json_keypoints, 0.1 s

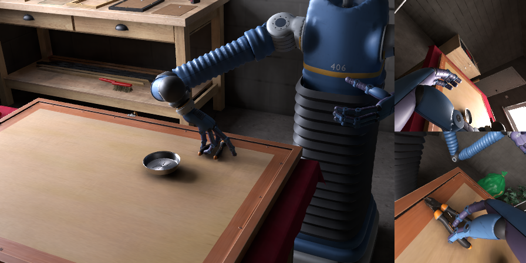R 669 -322 47, -13 -5 -99, -2 100 -5, 58, tips 15 35 145, 25 62 142, 5 154 132, -12 56 139. L 702 126 318, 6 -99 12, -96 -2 30, 116, tips 15 27 139, 23 -111 142, 6 -111 142, -11 -111 137. Camera 2034 339 894, -79 -40 -46, -43 90 -4
{"right": {"points": [684.5, -316.0, 166.2, 669.9, -361.3, 49.4, 668.7, -283.7, 45.3], "thumb": [15.0, 35.3, 145.4], "index": [24.6, 62.0, 142.3], "middle": [5.0, 154.0, 132.2], "ring": [-11.9, 56.3, 138.7]}, "left": {"points": [695.3, 244.7, 303.6, 637.2, 124.4, 338.1, 767.3, 127.1, 297.9], "thumb": [15.1, 26.8, 138.8], "index": [23.1, -110.9, 142.2], "middle": [6.0, -110.8, 142.1], "ring": [-10.6, -111.5, 137.5]}}

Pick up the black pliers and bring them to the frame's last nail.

{"right": {"points": [684.5, -315.9, 166.5, 670.1, -369.9, 50.1, 668.5, -274.7, 45.2], "thumb": [15.0, 7.3, 144.4], "index": [20.6, 64.0, 142.3], "ring": [-11.9, 64.4, 138.7]}, "left": {"points": [695.3, 244.7, 303.4, 637.2, 124.5, 338.0, 767.3, 127.2, 297.9]}}
